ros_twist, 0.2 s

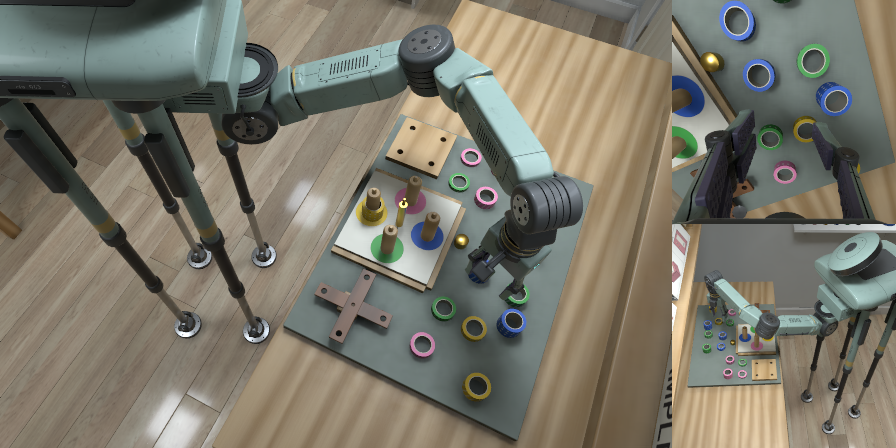R 680 -333 994, -2 0 -100, 64 -77 -1, 58. Base. Camera 419 -686 1819, -2 48 -88, 100 3 0

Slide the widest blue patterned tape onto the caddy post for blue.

twist: {linear: {x: 0.150, y: -0.134, z: -0.095}, angular: {x: 0.03, y: -0.03, z: 0.26}}
gripper: {position: 0.058}
cmd_vel: {linear: {x: 0.000, y: 0.000}, angular: {z: 0.00}}
